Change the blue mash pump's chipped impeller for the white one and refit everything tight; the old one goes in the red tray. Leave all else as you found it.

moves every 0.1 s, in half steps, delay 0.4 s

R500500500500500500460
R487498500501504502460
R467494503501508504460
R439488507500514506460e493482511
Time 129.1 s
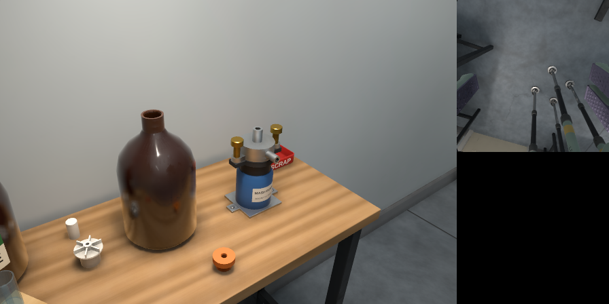C531 R694574401499600507581505442120e711550316

R410482509501522510460e493482522
R393478511503526514460e498494535
R389478510502528516460e498498543
R390478512501528515464e496496548
R388478513501528515500e494494553
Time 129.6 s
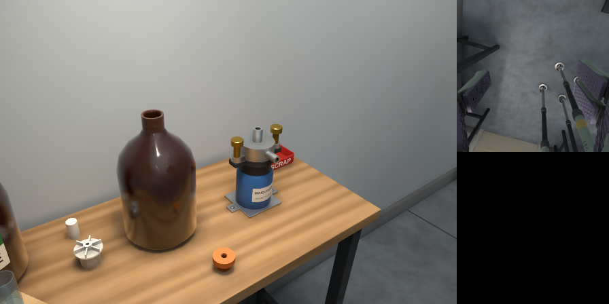C531 R685572402496600508576508435094e710548317

R387478511500526517500e490494557
R387478511500528517500e486494562
R390478512499528515500e484498569
R388476513500528517500e480502580
R390478512498526518500e475500579
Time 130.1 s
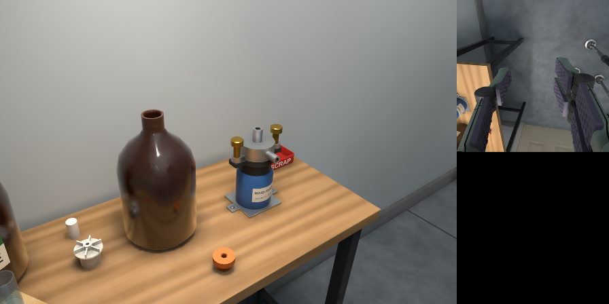C531 R655566405486598512555518418048e709546329

R390478512496526518500e469498579
R390478512495526517500e462500584
R390478512498526518500e457492575
R388478513496526518500e452490573
R387476511496526518500e442500582
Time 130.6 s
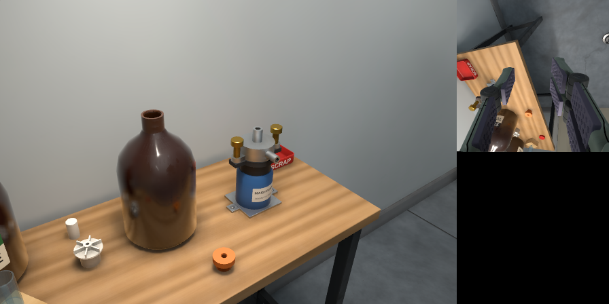C531 R625560408475596515530522407044e704544348

R387478511495526517500e436504582
R390478512493526517500e433502575
R387476511494526519500e424504574
R390478512494526519500e419514576
R408482510495522515500e428512560
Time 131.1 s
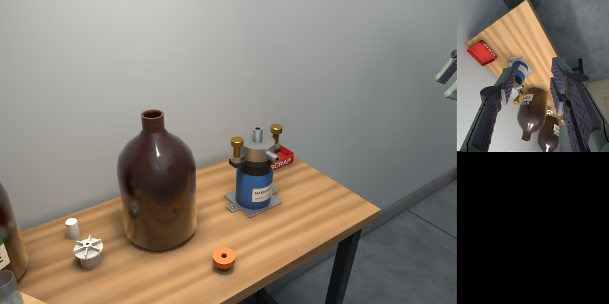C531 R595554411465592518503521402044e691542369

R431486508496516512500
R462492505498510507500
R486496503499504504500
hold
hold
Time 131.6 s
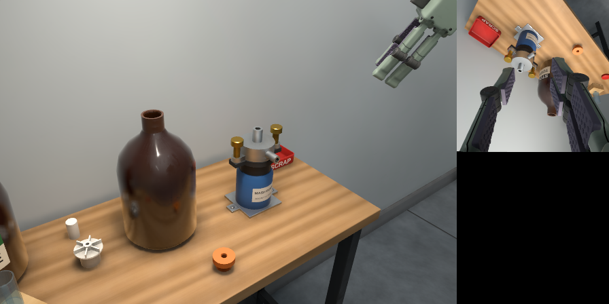C531 R567548414457588522479514403044e670543388

hold
B503503500
B511510500
R498502501 B522520500
B531529500
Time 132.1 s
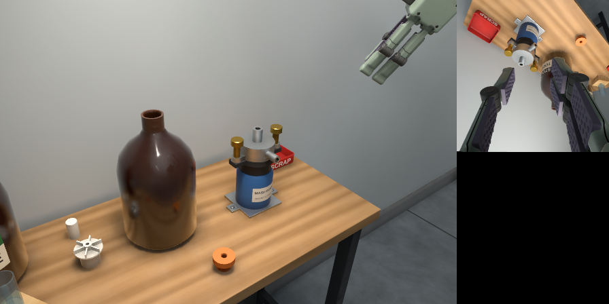C531 R564547414455587522476512404044e667543390

B535533500
B534532500
B530527500
B521519500
B511510500
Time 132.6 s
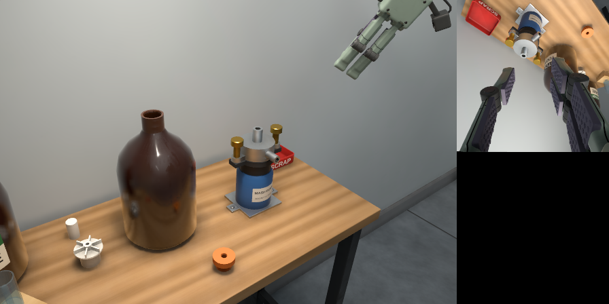C531 R551548421455586522476512404044e657543395

hold
hold
hold
hold
hold
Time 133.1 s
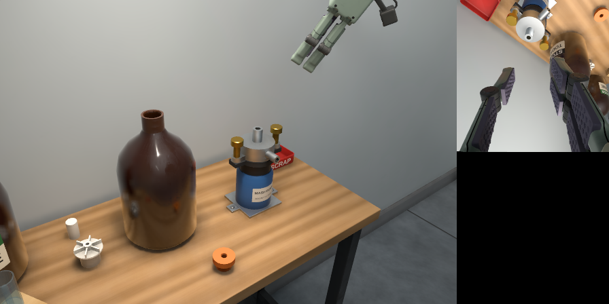C531 R537548428455587522476512404044e641543404

hold
R499506504497504499500
R497516510492510496500
R493528517487518494500e480508516
R490538525483524493500e467518527
R487546530480528490500
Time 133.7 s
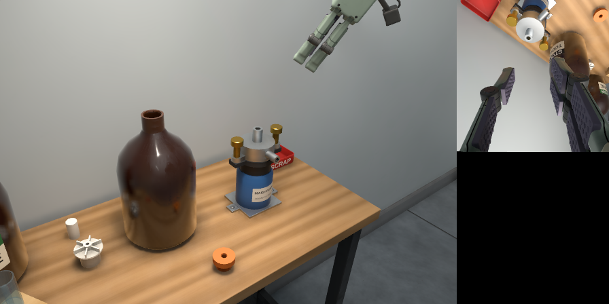C531 R538548428455587522476512404044e641543404

R486550533479530488500
R487548530481532490500
R488550532483532489500
R490550531483532487500
R489550529485532486500
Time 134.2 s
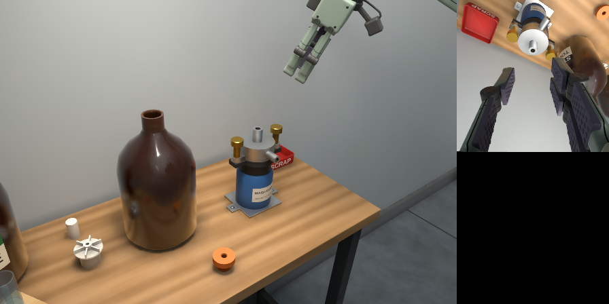C531 R536556433464591518460502408044e635545408

R489550529486534486500e463494509
R489550529486534486500e460494508
R489550527487534488500
R490552527489534487500
R491552522491532486500
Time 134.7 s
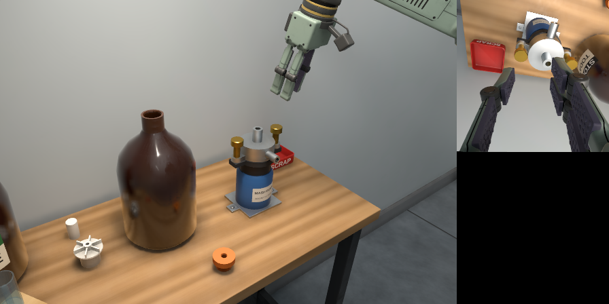C531 R532571442480598510432494427044e626545411

R494554519491530486500
R496552512494522489500e477510508
R498550507497514492500
R499538503
R498526501
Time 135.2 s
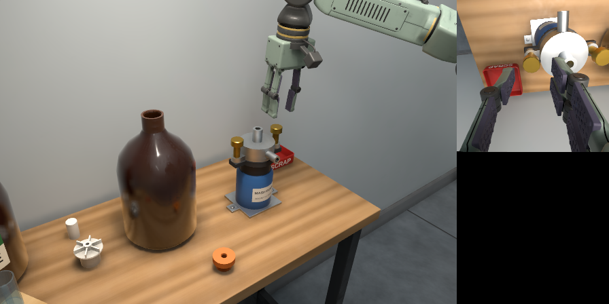C531 R530585449495600502412497452044e615546415

R500512500500500500500
hold
hold
R499504498
R499508498500500500460
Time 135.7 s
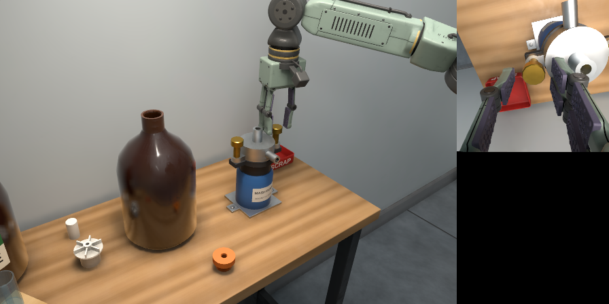C531 R529595451500600500408500460044e612549417

R499508498500500500460
R500502500500500500460
R500500500500500500462
hold
hold
hold
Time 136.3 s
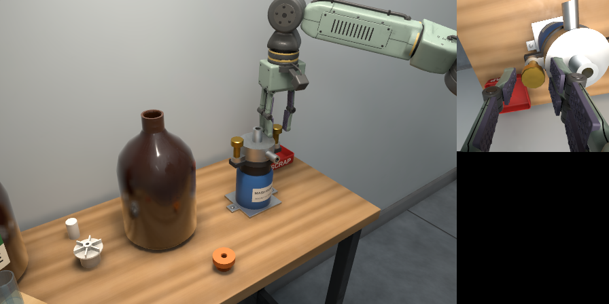C531 R529596450500600500408500460038e612550417

hold
R500500500500492500500
R500500500500454500500e501506502
R500500500500412500500
R500500500500392500500e500520506
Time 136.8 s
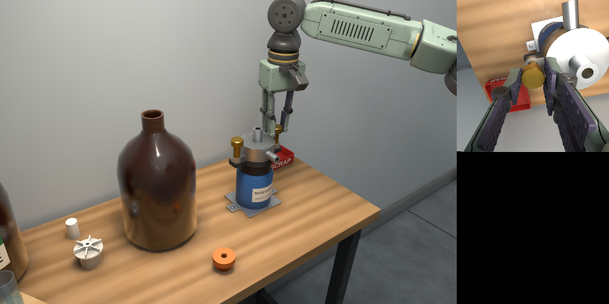C531 R529596450500600500408500460027e612550417

R500500500500388500500
R500500500500388500500e500518506
R502500499500388500500
R502500499500386500500e499516504
R503500501500388500500
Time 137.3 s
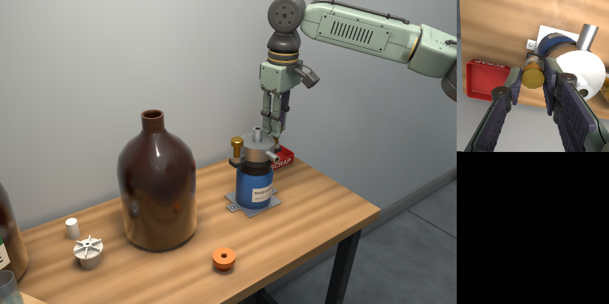C531 R529596450500600500442500419026e612553418

R501500502500388500500e500500500
R501500502500388500500e503488497
R501500502500386500500
R501500502500388500500e499510503
R501500502500388500500e501494497
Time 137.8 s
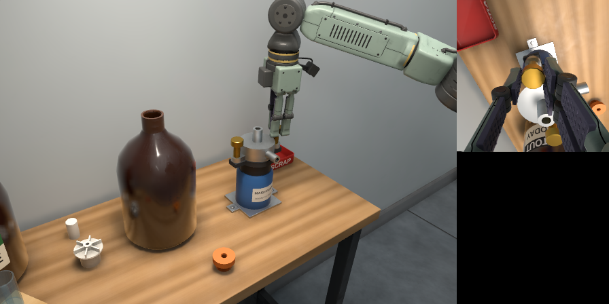C531 R529596450500600500541500409026e611558420

R501500502502388499500e502484495
R501500502502390499500
R501500502500390500500e497510503
R501500502500386500500
R499500503500394500500e497512503
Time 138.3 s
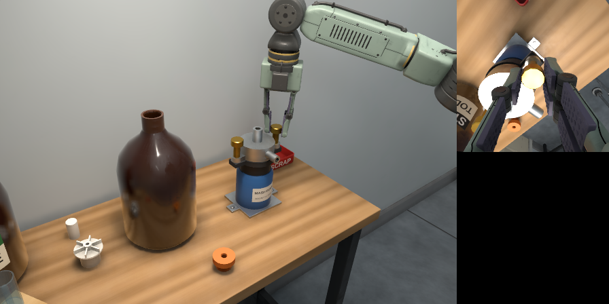C531 R529596450500600500599500490026e611558419

R499500503500430500500
R499500503501472502500
hold
hold
R499500503500500500511
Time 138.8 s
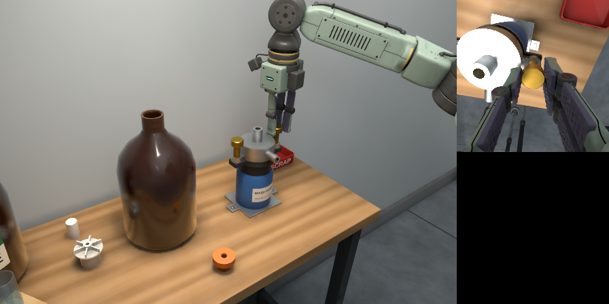C531 R529596450500600500561500579026e611560420

hold
hold
hold
R500498500500508500500
R500500500500548500500
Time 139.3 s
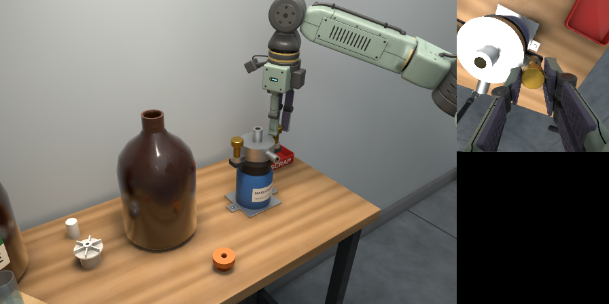C531 R529596450500600500550500587027e611560420

R499500498500588500500e505488496
R500500500500606500500
R500498500500610500500e504480494
R500500500500614500500
R500500500500612500500e504478492
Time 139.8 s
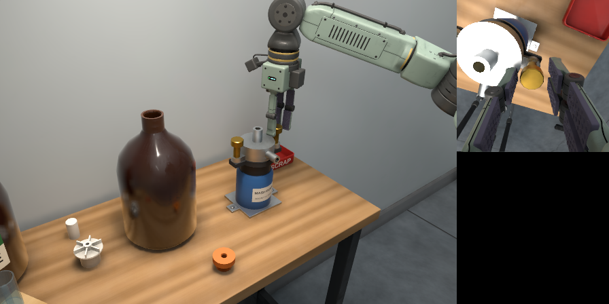C531 R529596450500600500563500578037e610560420

R500500500500612500500
R502500499500614500500e504480492
R500500500500612500500
R500500500500610500500e501476491
R498500501500612500500
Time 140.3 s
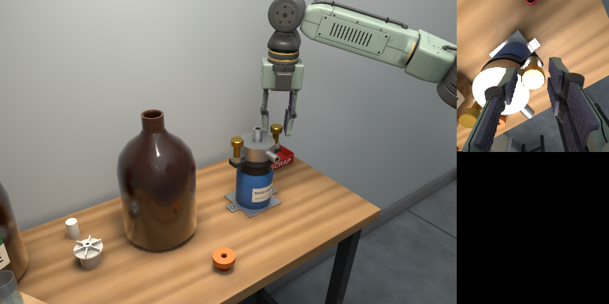C531 R529596450500600500599500488037e611555419

R500498500500612500500e501474491
R500500500500612500500
R502500499500612500500e502498499
R500500500500612500500
R500500500500614500500e500502500
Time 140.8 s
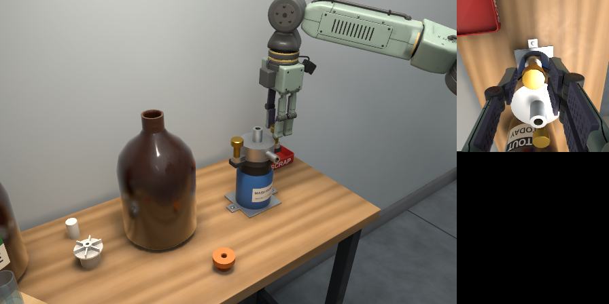C531 R529596450500600500549500413037e612550417

R500500500500614500500
R500500500500612500500
R500500500500612500500e499506503
R500500500500612500500
R500500500500610500500
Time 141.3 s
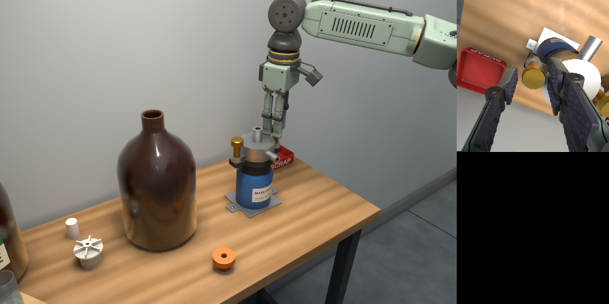C531 R529596450500600500441500420037e612547416

R500498500500614500500e501504502
R500500500500612500500
R500502500500612500500e501504502
R500500500500614500500
R500500500500604500500
